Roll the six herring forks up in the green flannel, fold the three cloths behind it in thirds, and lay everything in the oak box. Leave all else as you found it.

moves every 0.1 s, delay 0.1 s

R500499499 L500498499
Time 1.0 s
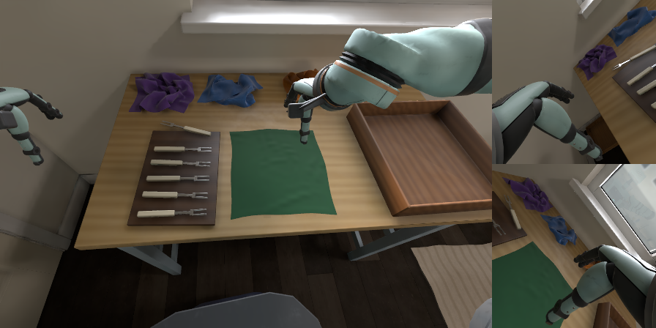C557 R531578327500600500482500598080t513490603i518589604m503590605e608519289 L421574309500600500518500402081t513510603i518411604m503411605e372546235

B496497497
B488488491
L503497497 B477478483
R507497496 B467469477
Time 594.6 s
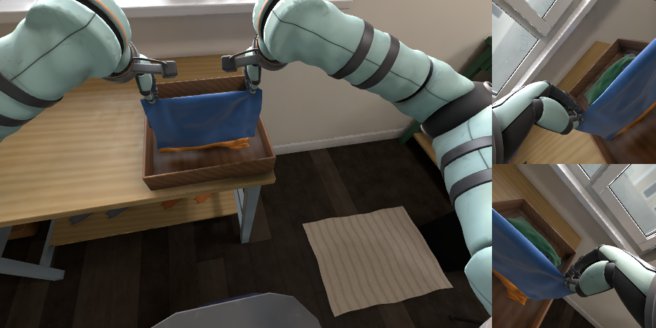C557 R509576345499600501482499598000t513537603i518548605m504547604e584552307 L458576335499600501519501402000t513464602i518452604m504453604e403559276

R502510489502500500500 L502510489502500500500
R502509488502500500500 L502510488
R502510488 L502510488501500500500
R502511488501500500500e503512497 L502511488501500500500
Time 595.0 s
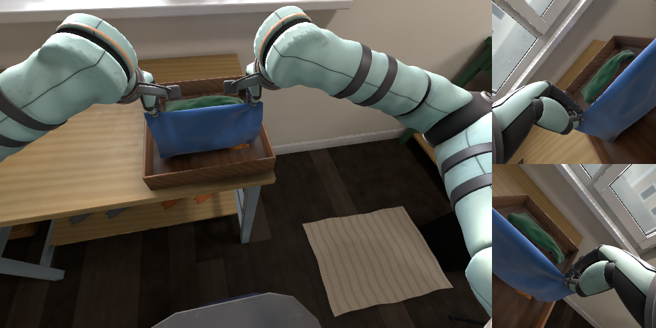C557 R510581341499600504482496598000t513537603i518548605m504547604e586556305 L459581331499600503519503402000t513464602i518452604m504453604e402563274

R502511487 L502511487501500501500
R502510487 L502511486
R502510486 L503510486501500500500
R502510486501500500500 L503510486
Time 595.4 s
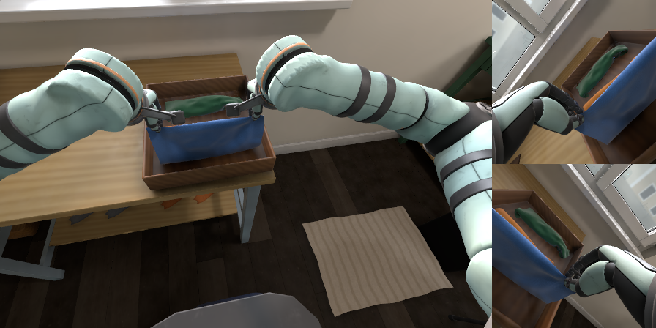C557 R511586336499600504481496598000t513537603i518548605m504547604e588559304 L460586326499600505519505402000t513464602i518452604m504453604e400566271

R503510486 L502509486
R503509486 L502509487
R502509487499500500500 L503509487
R502508487 L503508486498500500500
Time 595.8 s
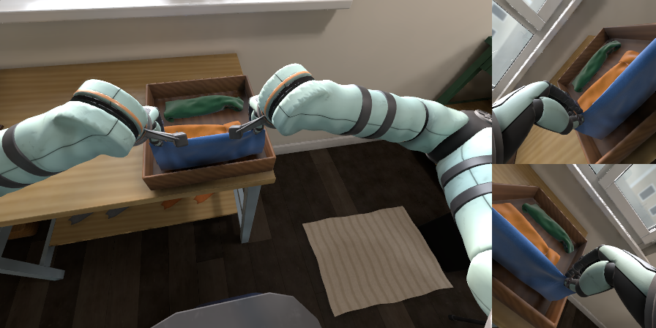C557 R512591330499600505481495598000t513537603i518548605m504547604e590562303 L461591320499600505519505402000t513464602i518452604m504453604e399569269

R502508486498500500500 L502508486
R503508487497500499500 L502508487497500499500
R502507489496500499500 L502507489496500499500e501507497
R501506492495500499500 L501506492496500499500
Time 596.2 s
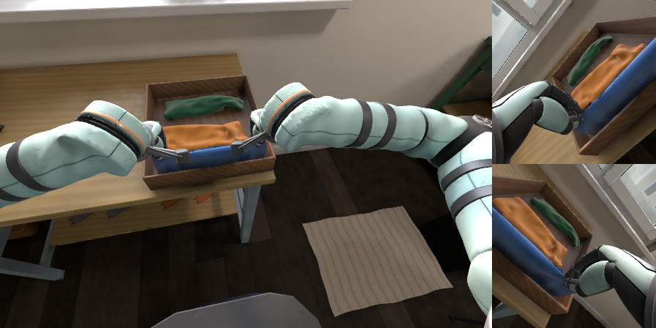C557 R513595325500600502481498598000t513537603i518548605m504547604e591564302 L462596315500600501519501402000t513464602i518452604m504453604e398571268

R501505493495500499500 L501505493495500499500
R501504495495500499500 L501504495495500499500
R501502497496500499500 L501502497496500499500
R500500498498500500500
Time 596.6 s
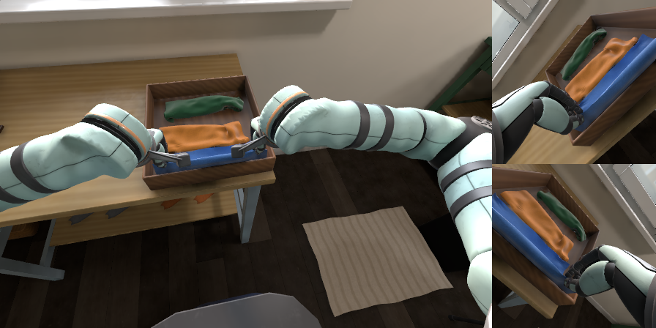C557 R513598323501600494482506598000t513537603i518548605m504547604e591564301 L462598312501600494519494402000t513464602i518452604m504453604e398572267

hold
hold
R500500500498500499500 L500500500497500500500
R500503501495500499500 L500503501495500499500
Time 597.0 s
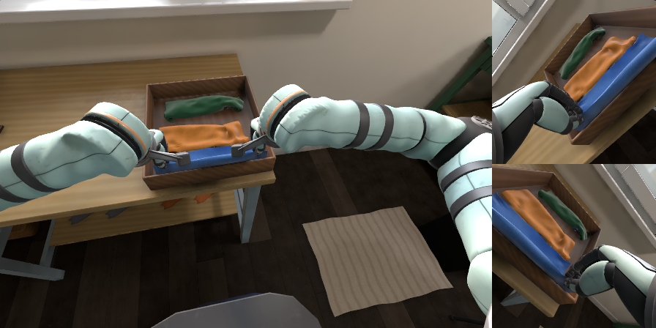C557 R513599322501600493482507598000t513537603i518548605m504547604e591564301 L462599312501600493519493402000t513464602i518452604m504453604e398572267

R499504504493500499500 L499504504493500499500
R498504506492500499500 L499504507492500499500
R498504510492500499500 L498504510493500498500
R498503512493500499500 L497503512493500498500
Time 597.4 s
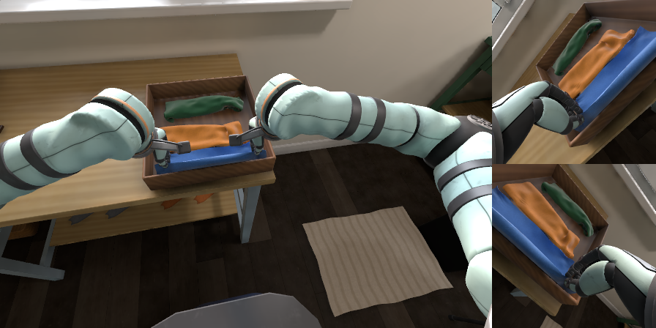C557 R513601325503598482482519597000t513537603i518548605m504547604e590564302 L462601315503598482518481403000t513464602i518452604m504453604e399571268

R497502512495500499500 L497503512494500499500
R498502512496500499500 L498503512496500499500
R498503511496500499500 L498503511497500499500
R498504510497500499500e491507501 L498503511497500499500
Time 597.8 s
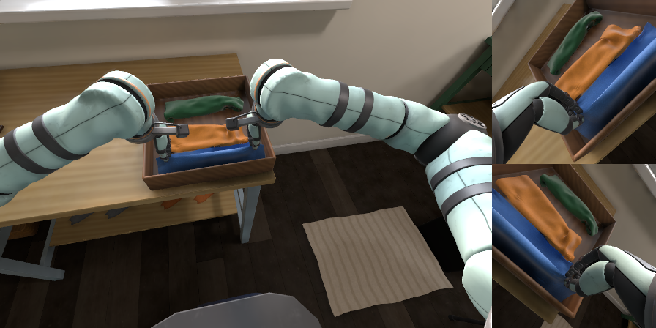C557 R512603330505596473482527595000t513537603i518548605m504547604e587564303 L461603320505596473518473405000t513464602i518452604m504453604e401572270

R498504510498500500500e491508501 L498503510497500500500
R498504510499500500500e492507501 L498504510
R498505510 L498505510
R498505509500500500500 L498506509
